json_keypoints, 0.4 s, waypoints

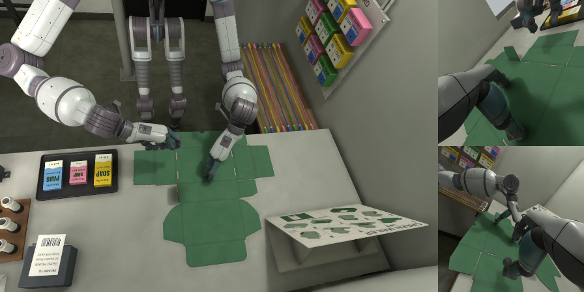R 632 -28 103, 8 36 -93, 21 91 37, 37, tips 23 18 143, 22 98 144, 9 54 93. L 671 168 20, 3 -1 -100, -80 59 -3, 119, tips 22 12 151, 30 -129 154, 6 -130 154. Base. Camera 1132 -73 1005, -46 23 -86, 19 97 16
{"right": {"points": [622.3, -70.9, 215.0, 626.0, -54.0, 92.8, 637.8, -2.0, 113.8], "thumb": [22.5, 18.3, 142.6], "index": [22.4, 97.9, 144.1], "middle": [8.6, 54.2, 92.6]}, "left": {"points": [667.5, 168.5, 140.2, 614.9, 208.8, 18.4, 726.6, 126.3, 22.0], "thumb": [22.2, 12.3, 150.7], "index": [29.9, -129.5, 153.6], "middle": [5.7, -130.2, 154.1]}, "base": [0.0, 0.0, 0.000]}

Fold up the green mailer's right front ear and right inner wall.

{"right": {"points": [649.8, -153.1, 177.3, 653.1, -135.7, 55.2, 664.9, -84.2, 76.1], "thumb": [22.5, 18.5, 142.9], "index": [22.1, 97.8, 144.1], "middle": [8.6, 54.2, 92.7]}, "left": {"points": [669.0, 167.5, 127.0, 619.0, 204.2, 6.3, 721.4, 129.5, 7.8], "thumb": [26.2, 8.7, 151.7], "index": [29.9, -128.8, 153.5], "middle": [5.0, -128.9, 155.1]}}
